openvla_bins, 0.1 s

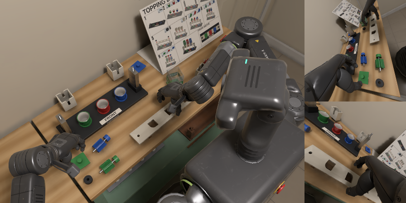R 68 17 1009, 1 56 83, -68 -61 42, 74, tips 15 2 125, 24 91 125, 6 91 126, -10 40 66, -22 39 60. L -250 178 843, 1 56 83, -29 80 -53, 44, tips 15 -17 124, 24 -76 126, 6 -76 125, -10 -40 66, -21 -39 60. Base. Camera 905, -1 -56 -83

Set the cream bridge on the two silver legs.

128 128 128 128 128 128 197 128 128 128 128 128 128 128 128 128 128 128 128 128 128 128 132 140 131 128 121 118 117 128 128 128 128 128 128 128 128 128 128 128 128 128 128 128 128 128 128
